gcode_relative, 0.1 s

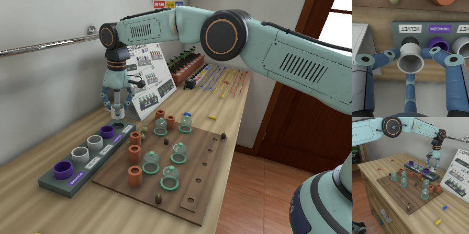R 683 -128 104, 1 -1 -100, 46 89 0, 41, tips 0 -28 146, 25 14 146, -25 15 146. Base. Camera 279 454 481, 26 -83 -49, -93 -35 11

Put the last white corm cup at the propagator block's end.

G91 G1 X0.3 Y-0.6 Z-3.7 A0.0 B0.0 C0.0 S25.7
